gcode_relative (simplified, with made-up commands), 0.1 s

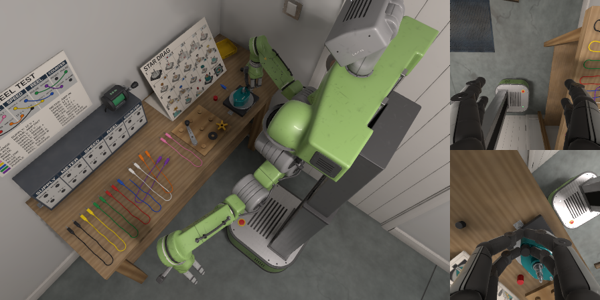R 455 -273 82, 0 0 -100, -83 56 0, 0, tips 18 -7 144, 18 5 143, -18 15 146, -18 -13 146. L 151 567 190, 1 -1 -100, 100 0 1, 126, tips 18 74 147, 18 -74 147, -18 -74 147, -18 74 147. Base. Camera -26 639 1309, 26 -39 -88, -79 -62 4

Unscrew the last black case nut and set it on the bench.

T1 G91 G1 X3.3 Y-0.7 Z-0.2 A0.0 B0.1 C12.4 S0.0
T1 M100 (thumb) 0.0 -4.0 2.3
T1 M100 (index) 0.0 5.7 3.1
T1 M100 (middle) 0.0 5.4 3.1
T1 M100 (ring) 0.0 -5.2 3.2
